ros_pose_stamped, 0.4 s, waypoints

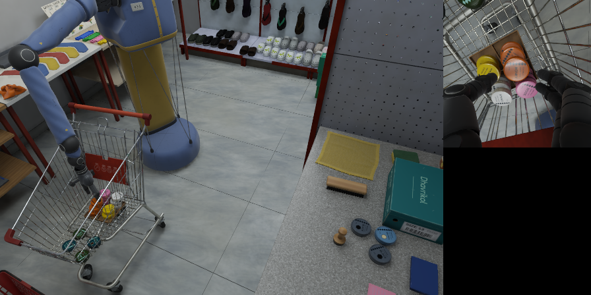R 627 -719 562, 9 -1 -100, -98 -16 -9, 78, tips 0 -51 176, 15 50 178, -15 50 178. Base. Camera 1936 -699 1893, -61 40 -69, 58 81 -5
pose: {position: {x: 0.6274, y: -0.7193, z: 0.5620}, orientation: {x: -0.761, y: 0.647, z: -0.038, w: 0.027}}
gripper: {position: 0.0784}
thumb: {thumb_x: 0.0000, thumb_y: -0.0512, thumb_z: 0.1765}
index: {index_x: 0.0152, index_y: 0.0496, index_z: 0.1780}
middle: {middle_x: -0.0152, middle_y: 0.0500, middle_z: 0.1781}
base: {forward: 0.0000, left: 0.0000, turn_left: 0.000}

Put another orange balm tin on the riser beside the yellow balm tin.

pose: {position: {x: 0.6345, y: -0.7230, z: 0.5211}, orientation: {x: -0.758, y: 0.651, z: -0.037, w: 0.027}}
gripper: {position: 0.0789}
thumb: {thumb_x: 0.0000, thumb_y: -0.0514, thumb_z: 0.1765}
index: {index_x: 0.0152, index_y: 0.0499, index_z: 0.1780}
middle: {middle_x: -0.0152, middle_y: 0.0498, middle_z: 0.1781}
